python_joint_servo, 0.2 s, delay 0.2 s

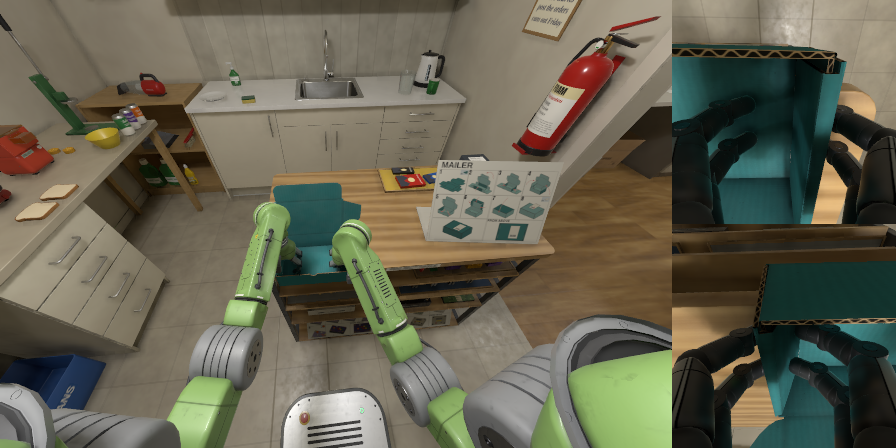R joints -19 -26 72 67 29 -112 -35, 521 -80 902, 38 -1 -93, 1 100 0, 20, tips 18 -19 145, 18 17 144, -18 11 144, -18 -19 145. L joints -10 -10 77 36 42 -126 -37, 529 126 879, 4 3 -100, 2 100 4, 50, tips 18 33 146, 18 -33 146, -18 -33 147, -18 33 147. Torso joints 706. Base. Head -6 48. Camera 106 -8 1551, 66 -7 -74, -10 -99 0
right.servo_j([-0.331, -0.453, 1.249, 1.172, 0.510, -1.957, -0.618])
right.gripper.move(0.020)
right.move_thumb(0.018, -0.019, 0.145)
right.move_index(0.018, 0.017, 0.144)
right.move_middle(-0.018, 0.011, 0.144)
right.move_ring(-0.018, -0.019, 0.145)
left.servo_j([-0.181, -0.166, 1.343, 0.625, 0.737, -2.203, -0.640])
left.gripper.move(0.050)
left.move_thumb(0.018, 0.033, 0.146)
left.move_index(0.018, -0.033, 0.146)
left.move_middle(-0.018, -0.033, 0.147)
left.move_ring(-0.018, 0.033, 0.147)
torso.move(0.706)
base.move(0.000, 0.000, 0.000)
head.move(-0.100, 0.841)

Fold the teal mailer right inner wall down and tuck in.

right.servo_j([-0.331, -0.441, 1.217, 1.160, 0.496, -1.916, -0.635])
right.gripper.move(0.015)
right.move_thumb(0.018, -0.017, 0.144)
right.move_index(0.018, 0.016, 0.144)
right.move_ring(-0.018, -0.012, 0.144)
left.servo_j([-0.194, -0.168, 1.312, 0.636, 0.697, -2.167, -0.644])
left.gripper.move(0.075)
left.move_thumb(0.018, 0.032, 0.146)
left.move_index(0.018, -0.057, 0.148)
left.move_ring(-0.018, 0.032, 0.146)
torso.move(0.705)
head.move(-0.102, 0.841)
